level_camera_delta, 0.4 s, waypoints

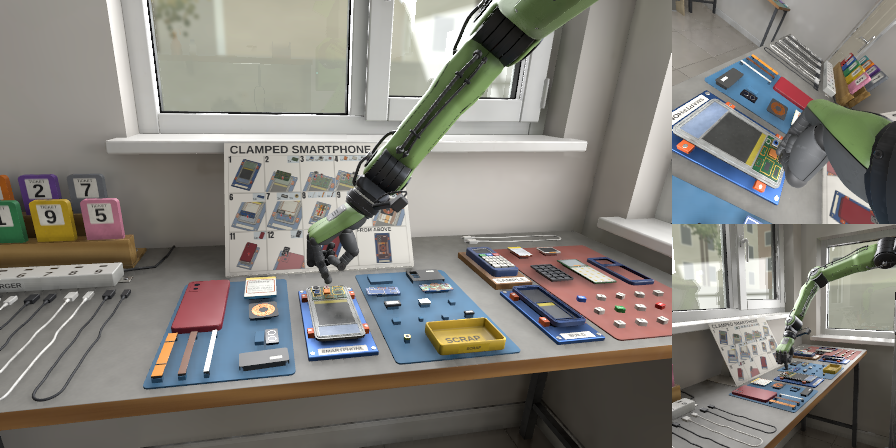R -7 325 653, -1 100 0, -99 -1 -17, 0, tips 21 44 81, 18 48 124, 7 44 74, -10 40 66. Base. Camera 375, 1 32 95, 100 -2 0

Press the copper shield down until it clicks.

R499516500t500501501i500501500m500500500r500500501 B500500500
